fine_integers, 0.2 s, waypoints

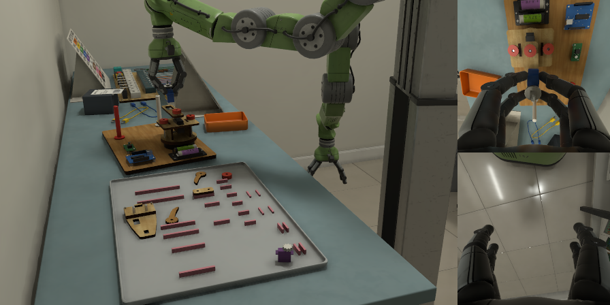R 71 -459 519, 0 0 -100, 99 13 0, 126, tips 18 -74 147, 18 74 147, -18 74 147, -18 -74 147. L 598 -71 996, -1 1 -100, 92 39 -1, 15, tips 18 14 146, 18 -17 146, -18 -16 146, -18 14 146. Base. Camera 314 1283 1314, 8 -93 -36, -100 -7 -3
7097,-45880,51888,-20680,-23610,-30,12610,1842,-7387,14666,1842,7370,14671,-1842,7370,14671,-1842,-7369,14672,59791,-7084,99617,-17225,-26091,15,1479,1840,1423,14600,1842,-1656,14603,-1842,-1646,14594,-1842,1437,14593,0,0,0

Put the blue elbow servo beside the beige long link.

7068,-45832,51934,-20695,-23621,-28,12610,1842,-7381,14668,1842,7362,14675,-1842,7362,14675,-1842,-7362,14674,60467,-9256,98698,-16478,-26764,25,1,1840,396,14167,1842,-130,13967,-1842,-93,13975,-1842,-28,14020,-5,-10,-2
